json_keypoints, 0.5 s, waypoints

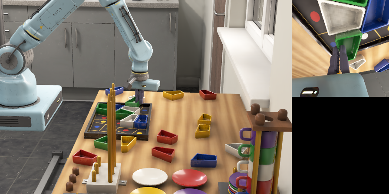R 520 49 49, -2 1 -100, -97 23 2, 3. Base. Camera 633 -1724 678, -5 94 -33, 100 5 1
{"arm": {"points": [522.4, 48.3, 169.3, 531.0, 46.4, 49.1, 508.4, 51.8, 49.6]}, "base": [0.0, 0.0, 0.000]}

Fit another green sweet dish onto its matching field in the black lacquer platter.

{"arm": {"points": [521.4, 48.0, 157.3, 528.5, 46.5, 37.1, 509.0, 51.1, 37.5]}}
